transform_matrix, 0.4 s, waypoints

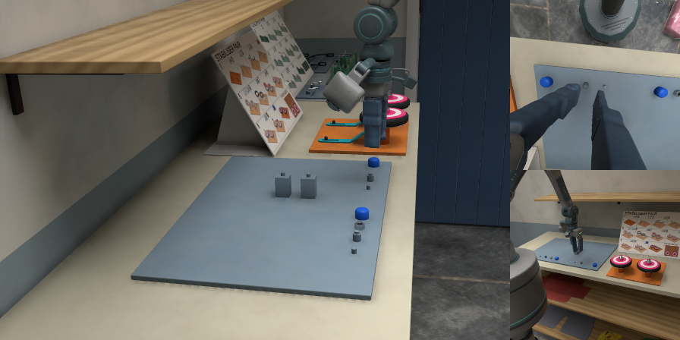R 420 -255 110, 1 -1 -100, 54 84 0, 26. Base. Camera 818 1022 536, -10 -93 -34, -99 13 -5
matrix: -0.841 0.542 0.009 0.420 0.542 0.841 -0.006 -0.255 -0.011 0.000 -1.000 0.110; gripper: 0.026
base: 0.000 0.000 0.000

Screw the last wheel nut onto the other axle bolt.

matrix: -1.000 -0.012 0.006 0.459 -0.011 0.995 0.102 -0.156 -0.007 0.102 -0.995 0.090
base: 0.000 0.001 0.000
